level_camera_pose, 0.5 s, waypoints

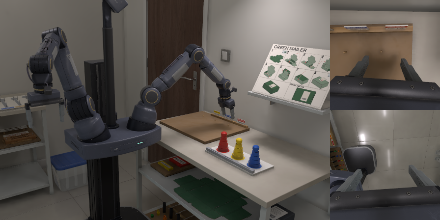R -456 427 1207, 0 100 0, -81 0 -59, 110. L 416 652 2008, 23 96 17, 51 3 -86, 74. Base. Camera 754, 0 30 96, 100 -1 0
R386607552500600500419500441110 L604663752523596517551503414074 B500500500

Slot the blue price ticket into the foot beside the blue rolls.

L611668781530593521557500418074
